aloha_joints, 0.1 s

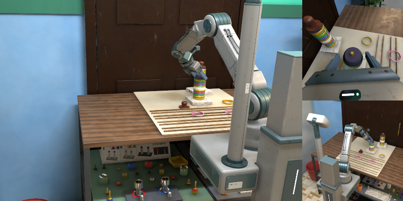R joints -17 41 -6 82 -49 60 -71, 692 -16 163, 25 -66 -71, -94 -35 -1, 80. Torso joints 444. Base. Camera -997 682 599, 92 -23 -31, -23 -97 3
[-0.293, 0.709, -0.105, 1.437, -0.849, 1.050, -1.243, 0.73, 0.444, 0.000, 0.000, 0.000]

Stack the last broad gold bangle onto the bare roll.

[-0.278, 0.684, -0.094, 1.424, -0.830, 1.073, -1.286, 0.73, 0.444, 0.000, 0.000, 0.000]
